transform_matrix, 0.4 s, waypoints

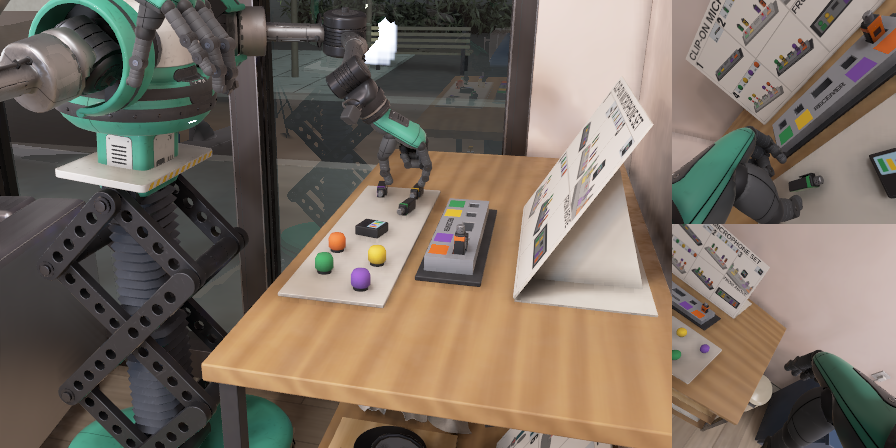R 349 -483 1198, 0 0 -100, 100 0 0, 96, tips 15 -12 123, 21 106 124, 4 106 125, -13 107 122, -28 104 102. L 505 58 937, -3 23 -97, -99 -11 1, 29, tips 15 -16 124, 15 -77 125, 6 -44 74, -10 -40 66, -21 -39 60. Base. Camera 742 -1196 1312, -27 90 -34, 96 28 -1
right matrix: 0.000 1.000 -0.001 0.349 1.000 0.000 0.000 -0.483 0.000 -0.001 -1.000 1.198; gripper: 0.096; thumb: 0.015 -0.012 0.123; index: 0.021 0.106 0.124; middle: 0.004 0.106 0.125; ring: -0.013 0.107 0.122; little: -0.028 0.104 0.102
left matrix: 0.103 -0.994 -0.033 0.505 -0.967 -0.108 0.232 0.058 -0.235 0.008 -0.972 0.937; gripper: 0.029; thumb: 0.015 -0.016 0.124; index: 0.015 -0.077 0.125; middle: 0.006 -0.044 0.074; ring: -0.010 -0.040 0.066; little: -0.021 -0.039 0.060
base: 0.000 0.000 0.000

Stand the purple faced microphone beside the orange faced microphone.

right matrix: 0.000 1.000 -0.001 0.350 1.000 0.000 0.000 -0.483 0.000 -0.001 -1.000 1.198
left matrix: 0.114 -0.988 -0.101 0.441 -0.724 -0.153 0.673 0.159 -0.680 -0.004 -0.733 0.918; thumb: 0.015 -0.018 0.124; index: 0.015 -0.076 0.125
